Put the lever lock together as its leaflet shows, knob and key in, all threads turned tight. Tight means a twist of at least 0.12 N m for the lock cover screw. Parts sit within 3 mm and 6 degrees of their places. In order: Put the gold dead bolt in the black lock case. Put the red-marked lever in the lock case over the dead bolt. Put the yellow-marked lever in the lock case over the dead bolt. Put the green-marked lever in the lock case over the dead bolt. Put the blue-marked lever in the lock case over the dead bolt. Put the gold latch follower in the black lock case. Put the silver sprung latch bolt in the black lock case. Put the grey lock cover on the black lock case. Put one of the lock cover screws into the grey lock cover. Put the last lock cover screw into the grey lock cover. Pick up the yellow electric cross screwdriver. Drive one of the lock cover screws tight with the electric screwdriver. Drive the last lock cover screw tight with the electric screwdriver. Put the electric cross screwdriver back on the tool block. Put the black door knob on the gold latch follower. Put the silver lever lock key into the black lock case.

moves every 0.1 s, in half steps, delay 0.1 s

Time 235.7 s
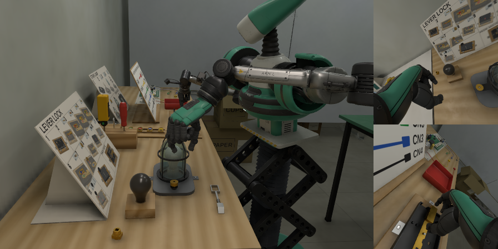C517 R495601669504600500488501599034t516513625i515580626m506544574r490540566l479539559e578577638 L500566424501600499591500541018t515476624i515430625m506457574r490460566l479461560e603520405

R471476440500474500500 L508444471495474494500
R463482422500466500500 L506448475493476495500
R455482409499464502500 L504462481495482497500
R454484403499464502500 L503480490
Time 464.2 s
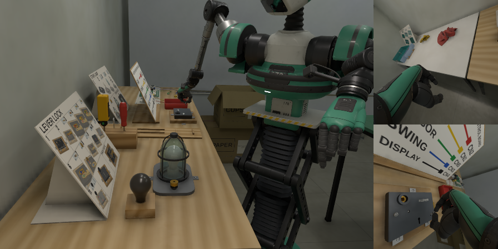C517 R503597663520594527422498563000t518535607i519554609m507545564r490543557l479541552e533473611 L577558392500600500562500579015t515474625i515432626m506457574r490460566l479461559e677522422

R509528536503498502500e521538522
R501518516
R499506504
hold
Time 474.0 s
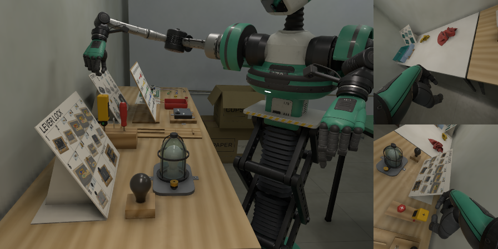C517 R416542540500599514494514401007t518531607i518563608m507544574r490540566l479539560e488509590 L577558391500600500562500579015t515474625i515432626m506457574r490460566l479461559e677522422

R508544506481474499500
R507528505488484499500
R503510502496494499500
hold
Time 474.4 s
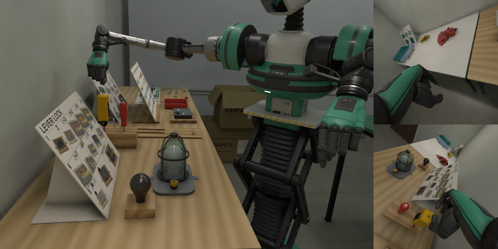C517 R417551541500600500512500401007t518531607i518563608m507544574r490540566l479539560e488517590 L577558392500600500562500579015t515474625i515432626m506457574r490460566l479461559e677522422

R500498500500500500500
hold
hold
Rt500498503i499502504m499500503
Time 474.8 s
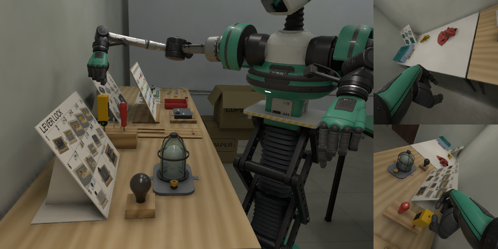C517 R417551541500600500512500401007t518531607i518563608m507544574r490540566l479539560e488516590 L577558391500600500562500579015t515474625i515432626m506457574r490460566l479461559e677522422

Rt500489512i498514513m499502518r500498509l501499503
Rt501475517i500530517m498522541r499507535l501499520
Rt500464513i503536510m498544544r496532552l498518543
Rt500470505i505526501m499553531r498566543l493553542
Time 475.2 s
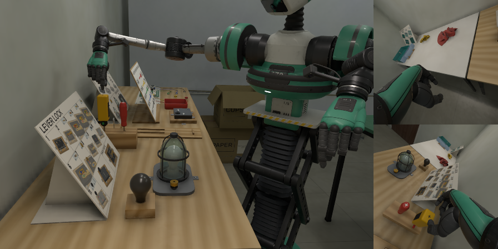C517 R417551541500600500512500401042t518514622i517587625m505553606r489540591l480536573e488516590 L577558392500600500562500579015t515474625i515432626m506457574r490460566l479461559e677522422

Rt497482499m500540511r499552521l491560522
Rt497492498m500522501r501529502l494545499
Rm500510499r500513498l499518494
Ri500501500l501507497
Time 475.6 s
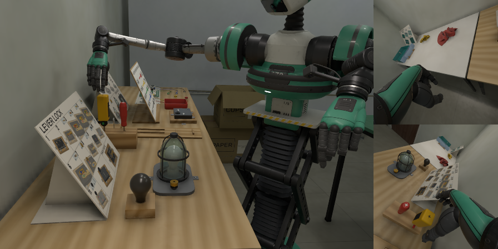C517 R417551541500600500512500401096t516489623i521605624m504604626r488599623l471599605e488516590 L577558392500600500562500579015t515474625i515432626m506457574r490460566l479461559e677522422

Rl501504498
hold
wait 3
R497524500500502500500t500511502i500490502m500494500r500494500l500496502
R493550500t500517502i500484502m500489500r500489500l500492504
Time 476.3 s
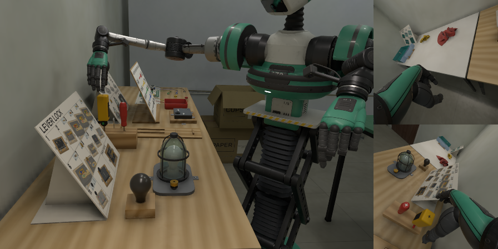C517 R417552541500600500512500401096t515488623i521606624m504606625r487607622l472604602e488517590 L577558392500600500562500579015t515474625i515432626m506457574r490460566l479461559e677522422

R494566501t500516501i500485501m500488500r500489499
R497562500i500491500m500488500r500490499l500495503
R500554500i500497500m500495500r500496500l501494503
R500538500t500501500i500498500m500495500r500494500l501493503
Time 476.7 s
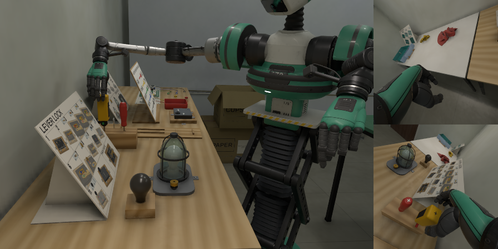C517 R416565541500600500511500401069t515506624i521588626m504591625r487593621l472596607e488522589 L577558392500600500562500579015t515474625i515432626m506457574r490460566l479461559e677522422

R500522500m500497500
hold
hold
hold
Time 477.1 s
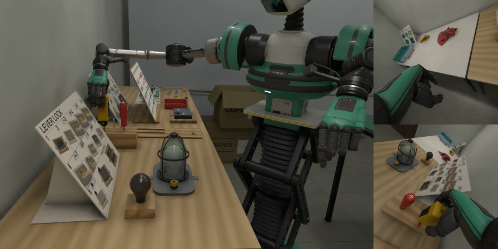C517 R416569541500600500511500401066t515506624i521587626m504588625r487588621l473590609e488524589 L577558392500600500562500579015t515474625i515432626m506457574r490460566l479461559e677522422

Rt500504500i500496500m500495500r500495500l500496500
hold
Rt500504500i500496500m500495500r500495500l500496500
Rt500504500i500496500m500495500r500495500l500496500
Rt500504500i500495500m500495500r500495500l500495500
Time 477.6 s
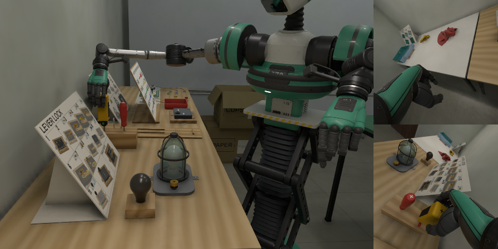C517 R416569541500600500511500401056t515511625i521582626m504581625r487582621l473584609e488524589 L577558392500600500562500579015t515474625i515432626m506457574r490460566l479461559e677522422

Rt500504500i500495500m500495500r500495500
Rt500504500i500495500m500495500r500495500l500496500
Rt500504500i500495500m500495500r500495500l500496500
Rt500504500i500494500m500495500r500495500l500496500
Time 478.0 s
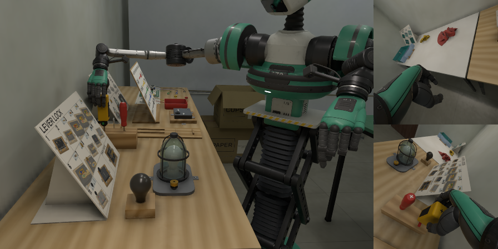C517 R416569541500600500511500401046t515515625i521577626m504576625r488576621l473579609e488524589 L577558392500600500562500579015t515474625i515432626m506457574r490460566l479461559e677522422

Rt500504500i500494500m500495500r500495500l500496500
Rt500505500i500494500m499500500r500495500l500496500
Ri500497499m500499499r500494500l500494500
Rt501516497i500492498m500496499r500496500l500494500
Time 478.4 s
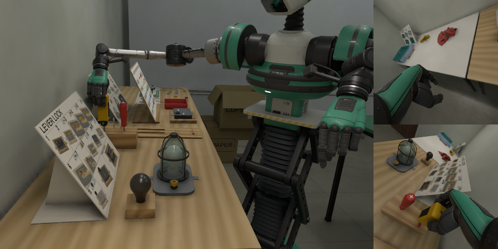C517 R416569541500600500511500401040t515518625i521572626m504573625r488569621l473572609e488524589 L577558391500600500562500579015t515474625i515432626m506457574r490460566l479461559e677522422

Rt502527493i499486496m500492498
R500482500t502530491i499484496m500492498
R500452500t502530491i499481495m500490497r500496499
R500418500l500498500
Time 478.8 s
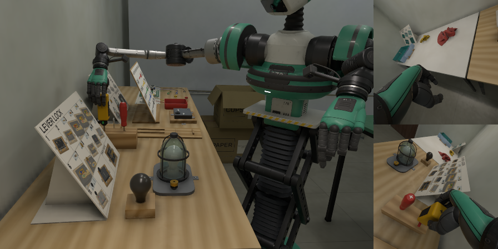C517 R416567541500600500511500401036t515521624i520572626m504572625r487567622l473568609e488523589 L577558392500600500562500579015t515474625i515432626m506457574r490460566l479461559e677522422

R502394501m501489497e496448502
R503398512500504500500r501496499e499470502
R507424532500510500500e502516501
R509450546501512498500
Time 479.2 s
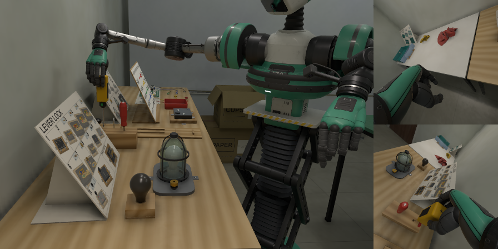C517 R416546544500600500508500400036t516520624i520572625m504571625r488566621l472567609e488518589 L578559391500600500562500579015t515474625i515432626m506457574r490460566l479461559e677522422

R511460564501518498500
R515472589500524500500
R521482608500528500500
R526486615501530498500
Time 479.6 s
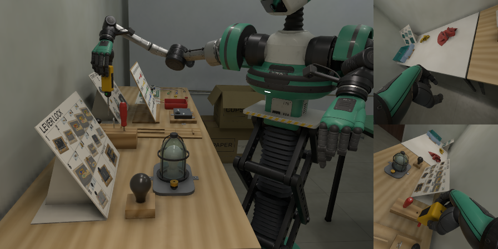C517 R419540562499600499492499400036t516520624i520571625m504571625r488566621l472567609e491529591 L577558391500600500562500579015t515474625i515432626m506457574r490460566l479461559e677522422

R532488606502530497500e530528524
R545496596502530497500e542528537
R559502586503532500500e559540545
R577508577503534500500e576548549
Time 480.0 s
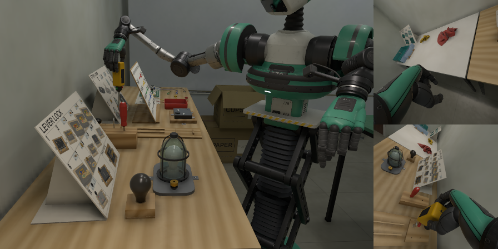C517 R427539582500600499470499405036t516520624i520571625m504571625r488566621l472567609e500537598 L577559392500600500562500579015t515474625i515432626m506457574r490460566l479461559e677522422

R588510573503536500500e590544552
R592512571501536498500e599536551
R592512571501534498500e608526548
R593512569501534498500e617512547
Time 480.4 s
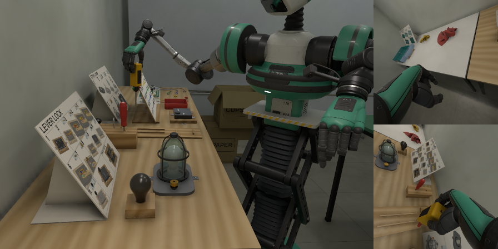C517 R443541596500600500449500414036t516520624i520571625m504571625r488566621l472567609e515544606 L577558392500600500562500579015t515474625i515432626m506457574r490460566l479461559e677522422

R593512569501534498500e626502541
R592512571500534500500e619502526
R593512569500534500500e603514507
R592514568500534497500e589524492
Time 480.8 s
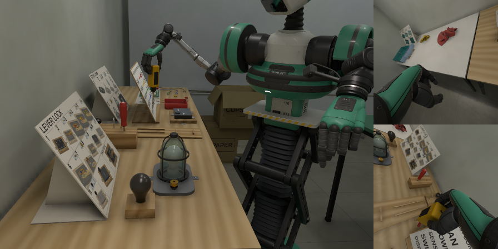C517 R463545611499600500429500430036t516520624i520571625m504571625r488566621l472567609e540546614 L577558392500600500562500579015t515474625i515432626m506457574r490460566l479461559e677522422

R590514567500534497500
R590512567501534498500
R590514567500534500500
R590514567500534500500
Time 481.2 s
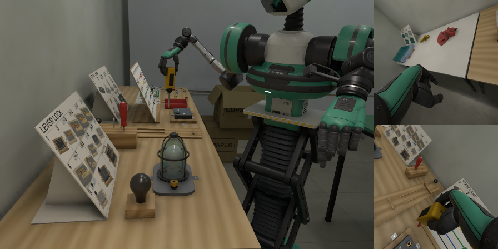C517 R482548625500600500413500450036t516520624i520571625m504571625r488566621l472567609e558551612 L577558392500600500562500579015t515474625i515432626m506457574r490460566l479461559e677522422

R580514560500532497500
R565514547500528497500t500530491i500482495
R544520531501518498500
R524530517
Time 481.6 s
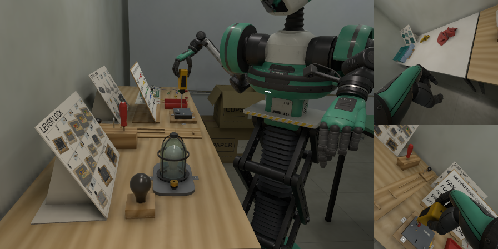C517 R498552638500600500404500471036t515520625i521571625m504571625r488566621l472567609e572554606 L577558392500600500562500579015t515474625i515432626m506457574r490460566l479461559e677522422

R511526508
R503512502
hold
hold
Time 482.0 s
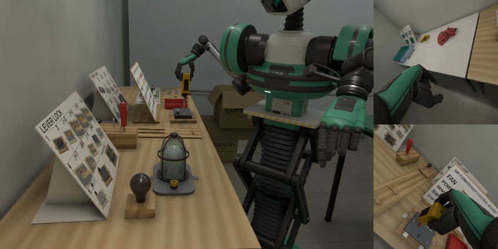C517 R499556639501600500404501472036t515520625i521571625m504571625r488566621l472567609e573555604 L577558392500600500562500579015t515474625i515432626m506457574r490460566l479461559e677522422

hold
R501500498
R500504500
R500508500
R500508500
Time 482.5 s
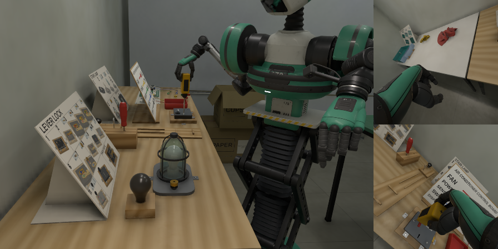C517 R499557639501600500404501472036t515520625i521571625m504571625r488566621l472567609e573555604 L577558392500600500562500579015t515474625i515432626m506457574r490460566l479461559e677522422

R501508498
R501508498
R501508498
R500510500
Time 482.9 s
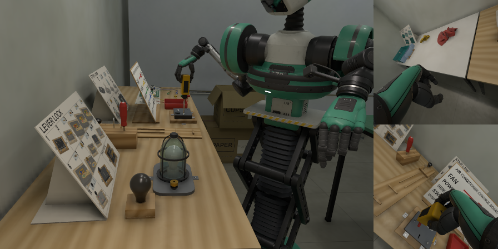C517 R499559639500600501404500471036t515520624i521571625m504571625r488566621l472567609e573556603 L577558391500600500562500579015t515474625i515432626m506457574r490460566l479461559e677522422

hold
hold
hold
R500510500
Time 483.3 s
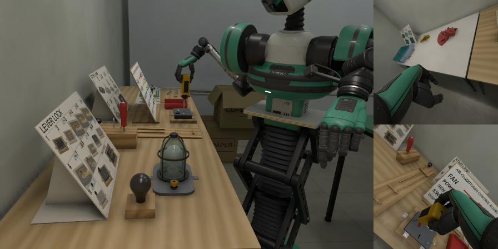C517 R499559639500600501404500471036t514520624i521571625m504571625r488566621l472567609e573556603 L578559391500600500562500579015t515474625i515432626m506457574r490460566l479461559e677522422

Rt503530491
hold
hold
hold
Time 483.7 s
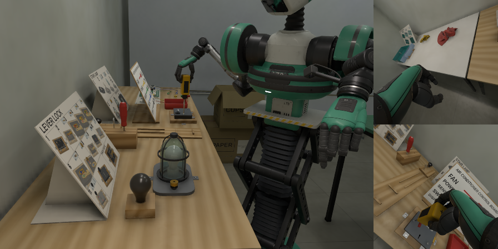C517 R499559639500600501404500471036t514520624i521571625m504571625r488566621l472567609e574556603 L578559391500600500562500579015t515474625i515432626m506457574r490460566l479461559e677522422

hold
hold
R500510503t504531491
hold
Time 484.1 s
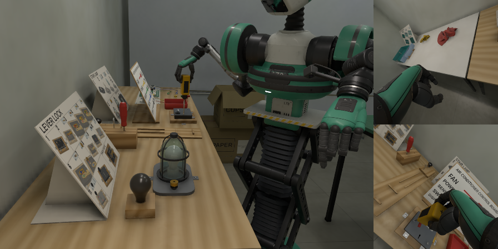C517 R499559639500600501404500471036t514520624i521571625m504571625r488566621l472567609e574556603 L578559391500600500562500579015t515474625i515432626m506457574r490460566l479461559e677522422

hold
hold
hold
hold
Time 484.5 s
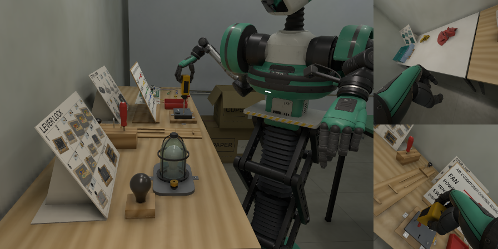C517 R499559639500600501404500471036t515520624i521571625m504571625r488566621l472567609e574556603 L578558391500600500562500579015t515474625i515432626m506457574r490460566l479461559e677522422

hold
R500510500
hold
hold
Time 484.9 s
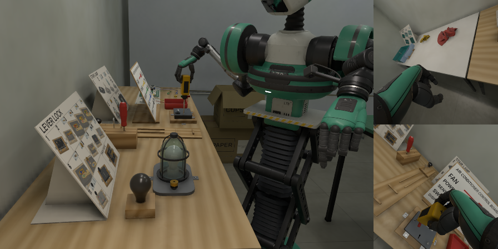C517 R499559639500600501404500471036t515520624i521571625m504571625r488566621l472567609e574557603 L578558391500600500562500579015t515474625i515432626m506457574r490460566l479461559e677522422

hold
hold
hold
hold
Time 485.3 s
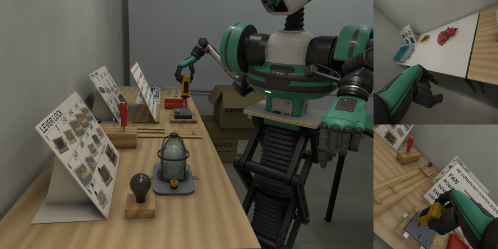C517 R499559639500600501404500471036t515520624i521571625m504571625r488566621l472567609e574557603 L578558391500600500562500579015t515474625i515432626m506457574r490460566l479461559e677522422

R500510503
hold
hold
hold
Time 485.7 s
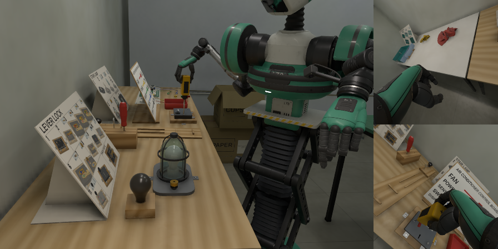C517 R499559639500600501404500471036t515520624i521571625m504571625r488566621l472567609e574557603 L578559391500600500562500579015t515474625i515432626m506457574r490460566l479461559e677522422

hold
hold
hold
R500510500
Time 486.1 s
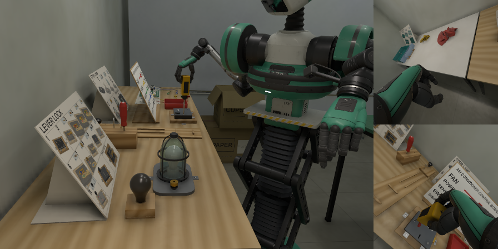C517 R499560639500600501404500471036t515520624i521571625m504571625r488566621l472567609e574557603 L578558391500600500562500579015t515474625i515432626m506457574r490460566l479461559e677522422

Rt505531490i499483496m499490497
hold
Rt515531491i499486496m499487496
hold
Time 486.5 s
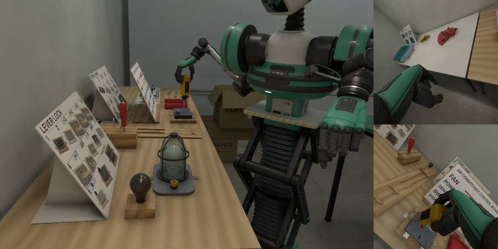C517 R499560638500600501405500470036t504520623i522568625m505573625r488565621l472567609e574557603 L578559391500600500562500579015t515474625i515432626m506457574r490460566l479461559e677522422

Rt521532491i498489497
Rt523533490
hold
Rt525533490r500498500
hold
